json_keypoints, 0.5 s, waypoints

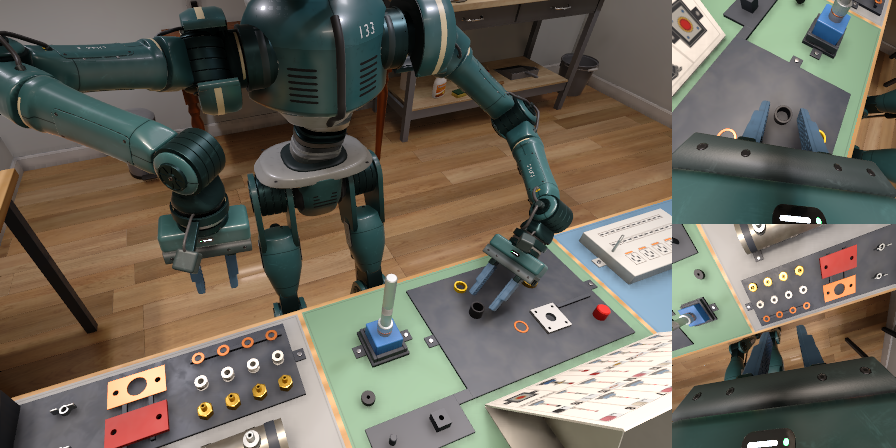R 403 -287 1066, -1 -5 -100, -7 -100 5, 36. L 447 208 858, 21 -68 -71, -96 -29 -1, 40. Base. Camera 829 -256 1539, -69 25 -68, 34 94 0
{"right": {"points": [403.8, -281.4, 1186.3, 404.9, -259.8, 1065.0, 401.0, -315.1, 1067.9]}, "left": {"points": [422.0, 289.1, 942.5, 418.6, 199.5, 857.3, 475.7, 216.5, 858.0]}, "base": [0.0, 0.0, 0.000]}

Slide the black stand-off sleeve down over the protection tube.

{"right": {"points": [404.0, -281.1, 1186.3, 405.1, -259.5, 1065.1, 401.2, -314.8, 1067.9]}, "left": {"points": [421.8, 281.0, 914.5, 419.8, 191.9, 829.3, 474.1, 208.1, 829.9]}, "base": [0.0, 0.2, 0.000]}
